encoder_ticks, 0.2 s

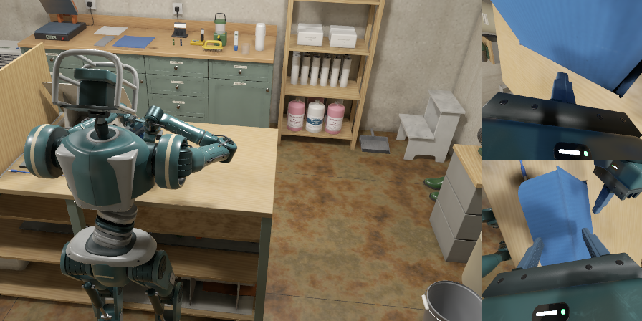R joints 66 25 -65 121 -122 95 -11, 416 -11 182, 35 28 -90, 93 2 37, 75. L joints 62 19 -57 63 89 -75 32, 576 34 92, 0 -63 -78, -3 78 -63, 0. Torso joints 440. Base. Camera -1090 -533 1156, 83 7 -56, 10 -99 3
2798,2337,1314,3425,659,3126,1925,75,2750,2269,1401,2760,3061,1195,2416,0,440,0,0,2048

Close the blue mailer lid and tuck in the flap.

2796,2338,1313,3421,656,3122,1919,75,2726,2266,1379,2788,3044,1234,2434,0,438,0,0,2048
